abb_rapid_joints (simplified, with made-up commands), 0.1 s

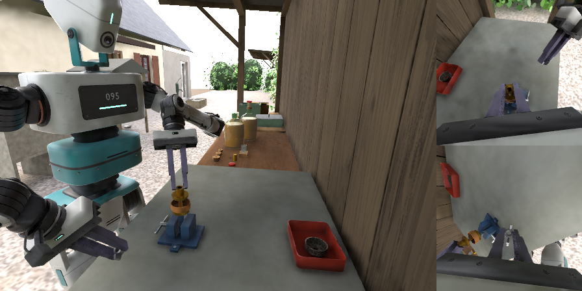R joints 53 82 -73 121 -71 48 -117, 367 -210 87, 12 63 -76, -60 -57 -56, 22. L joints 60 29 -64 131 -129 87 40, 403 -12 175, 39 -43 -81, -74 -67 0, 22. Torso joints 375. Base. Camera 793 -497 473, -46 84 -28, 88 48 0
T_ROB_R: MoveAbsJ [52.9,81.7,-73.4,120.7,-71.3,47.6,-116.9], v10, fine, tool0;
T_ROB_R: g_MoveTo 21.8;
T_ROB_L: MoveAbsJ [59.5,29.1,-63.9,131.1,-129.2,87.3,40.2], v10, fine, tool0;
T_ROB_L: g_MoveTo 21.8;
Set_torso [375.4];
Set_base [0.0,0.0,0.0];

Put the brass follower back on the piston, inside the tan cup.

T_ROB_R: MoveAbsJ [52.8,81.6,-73.4,120.4,-71.1,47.7,-117.1], v20, fine, tool0;
T_ROB_R: g_MoveTo 0.0;
T_ROB_L: MoveAbsJ [57.2,29.8,-65.6,130.5,-132.1,85.1,39.5], v150, fine, tool0;
T_ROB_L: g_MoveTo 11.9;
Set_base [-0.1,0.0,0.0];
